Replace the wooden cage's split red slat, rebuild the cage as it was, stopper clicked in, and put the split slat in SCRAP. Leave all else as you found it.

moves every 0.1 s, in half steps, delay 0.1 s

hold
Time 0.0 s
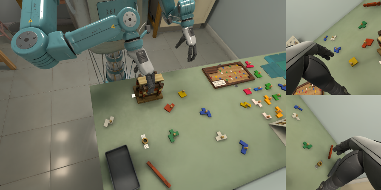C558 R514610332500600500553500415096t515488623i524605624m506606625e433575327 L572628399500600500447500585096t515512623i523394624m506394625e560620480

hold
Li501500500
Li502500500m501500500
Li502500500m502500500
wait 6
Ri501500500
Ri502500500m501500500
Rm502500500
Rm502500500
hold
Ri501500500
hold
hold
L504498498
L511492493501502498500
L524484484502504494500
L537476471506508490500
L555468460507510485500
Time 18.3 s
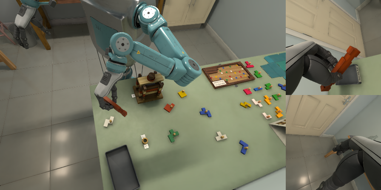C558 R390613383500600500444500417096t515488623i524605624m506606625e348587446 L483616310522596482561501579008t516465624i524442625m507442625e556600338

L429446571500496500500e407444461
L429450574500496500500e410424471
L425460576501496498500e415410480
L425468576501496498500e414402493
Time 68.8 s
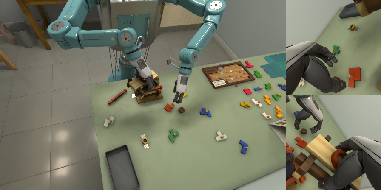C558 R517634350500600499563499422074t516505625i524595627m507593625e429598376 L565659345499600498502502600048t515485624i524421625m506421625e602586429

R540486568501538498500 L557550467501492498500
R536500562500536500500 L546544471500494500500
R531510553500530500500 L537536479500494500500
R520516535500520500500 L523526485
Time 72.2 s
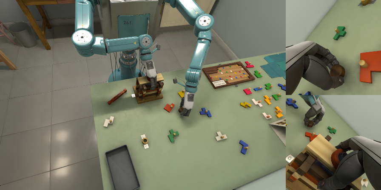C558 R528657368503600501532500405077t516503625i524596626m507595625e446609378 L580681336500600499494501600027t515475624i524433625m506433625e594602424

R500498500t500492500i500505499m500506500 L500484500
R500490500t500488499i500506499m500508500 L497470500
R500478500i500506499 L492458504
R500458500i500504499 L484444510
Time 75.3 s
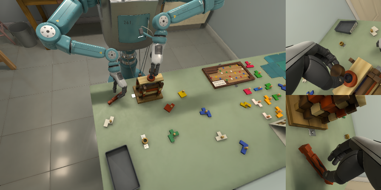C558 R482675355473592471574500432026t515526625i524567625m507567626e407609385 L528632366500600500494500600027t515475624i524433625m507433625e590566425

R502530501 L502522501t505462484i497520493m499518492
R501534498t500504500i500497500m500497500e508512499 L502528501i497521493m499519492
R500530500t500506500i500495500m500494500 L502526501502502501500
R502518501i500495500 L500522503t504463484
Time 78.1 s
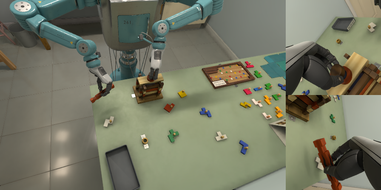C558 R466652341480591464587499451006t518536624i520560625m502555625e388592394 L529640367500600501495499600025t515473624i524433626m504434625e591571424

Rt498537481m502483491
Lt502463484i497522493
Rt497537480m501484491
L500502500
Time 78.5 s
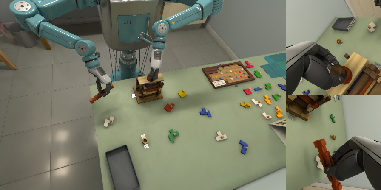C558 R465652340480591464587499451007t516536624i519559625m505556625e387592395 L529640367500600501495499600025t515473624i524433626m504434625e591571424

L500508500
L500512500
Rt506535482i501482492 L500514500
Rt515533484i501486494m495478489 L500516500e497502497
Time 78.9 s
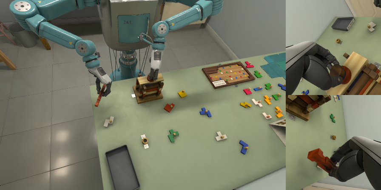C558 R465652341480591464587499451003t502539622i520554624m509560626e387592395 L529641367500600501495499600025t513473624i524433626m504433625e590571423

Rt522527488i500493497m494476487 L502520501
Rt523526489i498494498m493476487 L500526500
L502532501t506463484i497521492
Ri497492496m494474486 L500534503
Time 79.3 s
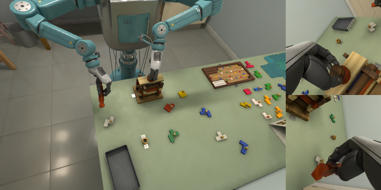C558 R465652341480591464587499451000t496549617i523546621m510561628e387592394 L529642366500600499495501600025t512474624i524434626m504434625e590571423

Rt523526488i497492496m493473486 L500534503503500500500
L500532503
hold
hold
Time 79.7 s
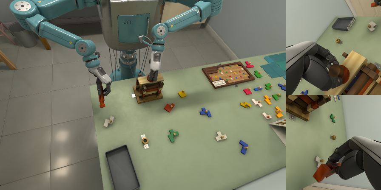C558 R465652341480591464587499451000t495551616i523545621m511561628e387592394 L529643366500600499495501600025t511475624i524435625m504435624e590572423

hold
R505504497 L502516501
R511508496 L500506503
R521516494 L502500501
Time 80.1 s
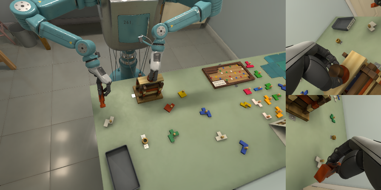C558 R466652341480591464587499451000t495552616i523544621m511561628e388592394 L529643366500600499495501600025t511475624i524434625m504435624e590572423

R532520493 L500496500
R545528493 L500496500
R552534494
R558542494 L500500500
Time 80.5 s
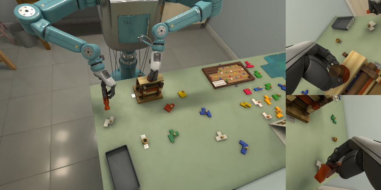C558 R472656339480591464587499451000t495553615i523543621m511561628e393595390 L529643367500600500495500600025t512475624i524434625m504435624e590572423

R562546492e560522467 L500502500t505469489i498515495m501513495
R559546492 Lt502489498i499505499m501505499
R553544493 Lt500501500i500499500m500499500
R542540494 L499500502t500501500
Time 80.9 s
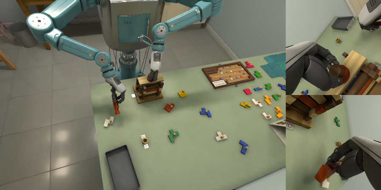C558 R484665338480591464587500451000t495553615i523543621m511561628e405599383 L529643366500600500495500600026t512476624i524434625m505435625e590572423

R529534496 Lt500501500i500498500m499498500
R515524497 Lt500501500i500498500m500498500
R508514499 L500498500t501505499i500494500m500494500
R503508500 L500490500t502510499i500489500m501488500
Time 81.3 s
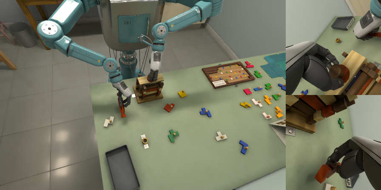C558 R491673337480591464587500451000t495553615i523543621m511561628e412604381 L529643367500600500495500600031t512479624i524432625m504433625e590572423

L500478500t503507500i500491500m502490501
L503464503t502503501e501474508
L511458509
L529454527t501499500
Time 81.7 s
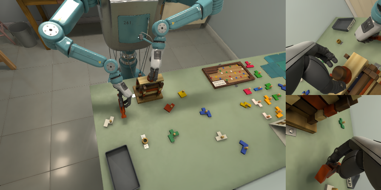C558 R491674337480591464587499451000t495553615i523543621m511561628e412605381 L529639367500600500495500600050t514486624i524422625m506422625e591570424

L546458547
L556468558
L552480557e553482555
L536496541e536492538
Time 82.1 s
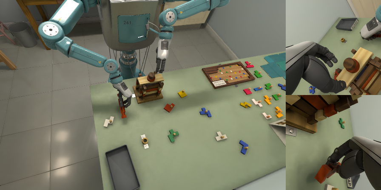C558 R491674337480591464587499451000t495553615i523543621m511561628e412605381 L537630375499600500495500600049t515485624i524421625m506421626e600565433

L522506524
L511508509
hold
L500502500
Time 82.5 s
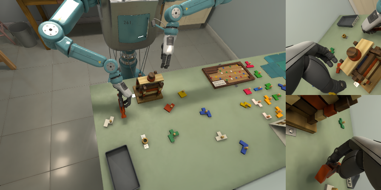C558 R491674337480591464587499451000t495553615i523543621m511561628e412605381 L542630381500600500495500600049t515485624i524421625m506421626e605564439

hold
hold
Rt523517494i498496498m494475487
Rt522513497i498498500m494477489
Rt522510499i498500500m495478490
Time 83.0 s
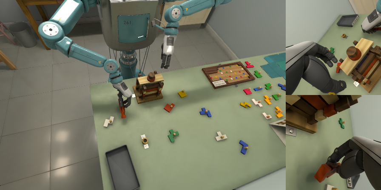C558 R491674337480591464587499451000t494552616i523544621m509562629e412605381 L543630381500600500495500600049t515485624i524421625m506421626e605564438

Rt522511499m497478490
Rt522510500i499497499
Rm494481491
Rt521510500i500497500m494482492
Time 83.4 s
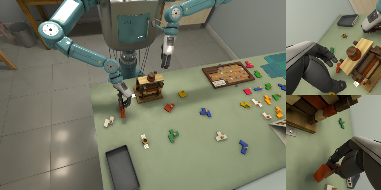C558 R491674337480591464587499451000t495549618i522546623m511560629e412605381 L543630381500600500495500600049t515485624i524421625m506421626e605564438

hold
Rt521511499
hold
hold
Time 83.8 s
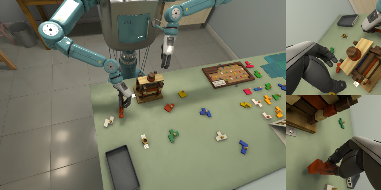C558 R491674337480591464587499451000t495545620i523549625m509561630e412605381 L543630381500600500495500600049t515485624i524421625m506421626e605564438

R496492499498502499500
R490482499497504497500m497482492
R477464499497508495500t519514498
R467448498494514492500
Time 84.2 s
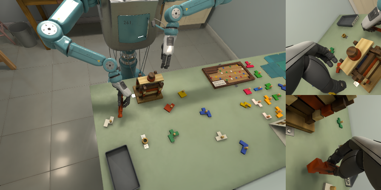C558 R490671337481591463586498449000t496544620i523549625m508561630e411604382 L543630381500600500495500600049t515485624i524421625m506421626e605564438

R457434498490518487500
R452428498489520485500e445476524
R452436498490520487500
R462450499492516491500t518515497m498484492
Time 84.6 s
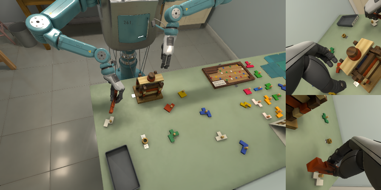C558 R481657336484590459578486439000t496543621i523549625m508560630e401601386 L542630381500600500495500600049t515485624i524421625m506421626e605564438

R474476499495512493500
R486492498495508496500
R493502499
hold
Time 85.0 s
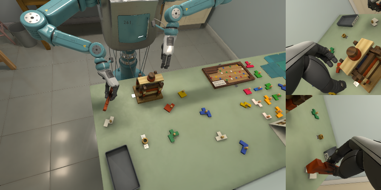C558 R476653336485589457573480434000t497543621i523549625m510560630e395599389 L543630381500600500495500600049t515485624i524421625m506421626e605564438

hold
R500500500
Rt516515496m496485493
B500498503
B501494511
B503488523
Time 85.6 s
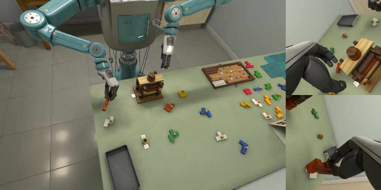C558 R476653336485589457573480434000t497543621i523549625m509560630e395599389 L543630381500600500494500600049t515485624i524421625m506421626e605564439

B505482535
B507477547
B508472556
B509468564
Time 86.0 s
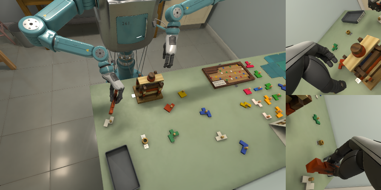C558 R485653331489589456579480442000t497543621i523549625m509560630e399599376 L547630383500600500485500599049t515485624i524421625m506421626e603564446

Rt515515497m497486494 B510465570
B511463574
B512461577
B512461577
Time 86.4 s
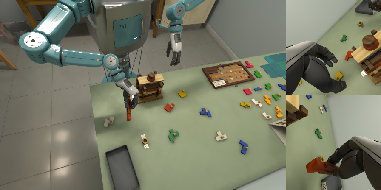C558 R504653324499589454589480459000t496543621i523549625m509560630e412599350 L554630388500600500465500593049t515485624i524421625m506421626e596564462

B512463575
B511465571
B509468565
Rt514515497 B508471557
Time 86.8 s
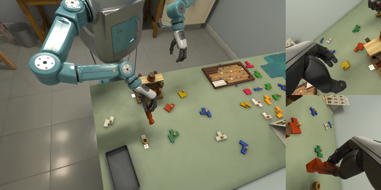C558 R527653322509589455596481481000t496543621i523549625m509560630e431599326 L561630395500600500444500583049t515485624i524421625m506421626e586564476

B507476548
B505481538
B503487526
B502493514
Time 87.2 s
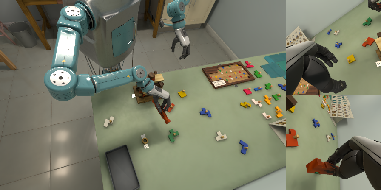C558 R542653323516589457598481495000t496543621i523549625m509560630e446599313 L565630400499600500432500574049t515485624i524421625m506421626e577564484

hold
hold
hold
hold
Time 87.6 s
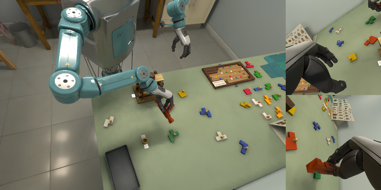C558 R545653323517589458598480498000t496543621i523549625m509560630e449599311 L566630401499600500431500572049t515485624i524421625m506421626e575564486

hold
hold
R492502491
R483502480
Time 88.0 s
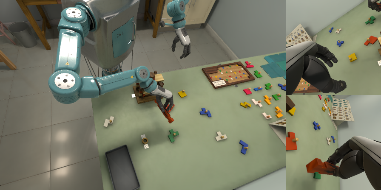C558 R545653323517589458598480498000t496543621i523549625m509560630e449599311 L566630401500600500431500572049t515485624i524421625m506421626e575564486

R467506459
R454510440499500502500
R441514424
R433514415500500503500
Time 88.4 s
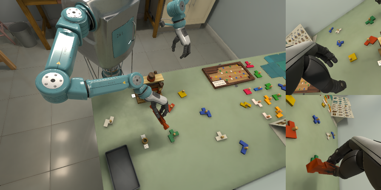C558 R537654313516589457598481498000t496543621i523549625m509560630e440599310 L565630401500600500431500572049t515485624i524421625m506421626e575564486

R429516411
R430516409
R430518409499502502500
R430516409
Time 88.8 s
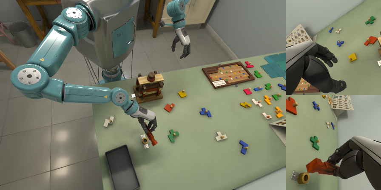C558 R523658295515589457598482498000t496543621i523549625m509560630e424596312 L565630401500600500431500572049t515485624i524421625m506421626e575564486

R430518409500500503500
R430520409500500503500
R430520412
R432522413499500502500
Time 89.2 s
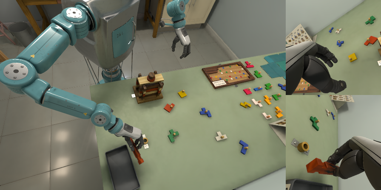C558 R508662276514589457599484497000t496543621i523549625m509560630e414594314 L565630401500600500431500572049t515485624i524421625m506421626e575564486

R440520423
R451520435499500502500
R464518453
R476518469499500502500
